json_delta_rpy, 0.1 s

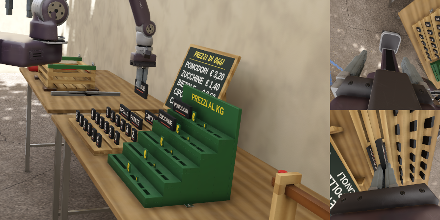R 391 -406 228, 1 0 -100, -70 71 -1, 9. L 319 146 454, 0 0 -100, 0 -100 0, 94. Base. Camera -1290 -1151 545, 91 34 -22, 37 -92 9

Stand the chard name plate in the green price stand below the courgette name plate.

{"right": {"position": {"x": -22.0, "y": -10.1, "z": -2.9}, "grip": 0.00}}
